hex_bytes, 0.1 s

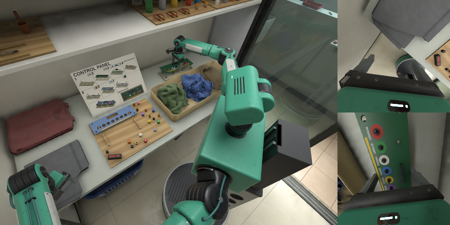R 121 833 1173, 0 100 0, -55 0 84, 93. L -378 730 140, -1 100 0, 41 0 91, 110. Base. Camera 1752, 5 78 62, 100 -6 0

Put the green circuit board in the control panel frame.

7F87F78078008008003D9805801803800800800000800800800
